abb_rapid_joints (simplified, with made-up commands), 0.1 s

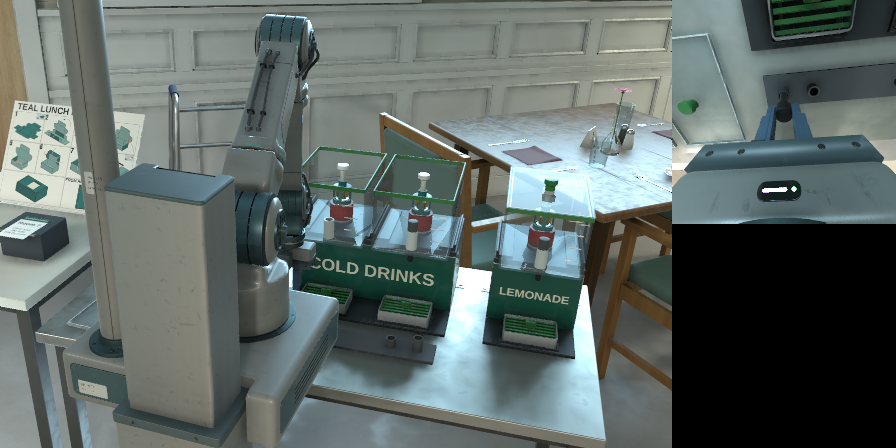R joints -9 48 2 124 -9 8 16, 445 71 808, 0 0 -100, 4 -100 0, 22. Torso joints 597. Base. Camera -857 -427 1620, 87 26 -42, 30 -95 3
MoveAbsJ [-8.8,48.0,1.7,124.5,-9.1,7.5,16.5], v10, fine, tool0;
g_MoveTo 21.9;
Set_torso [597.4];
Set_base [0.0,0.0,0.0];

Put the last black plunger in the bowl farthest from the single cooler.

MoveAbsJ [-8.5,46.0,2.1,125.3,-9.0,8.8,16.3], v80, fine, tool0;
g_MoveTo 0.0;
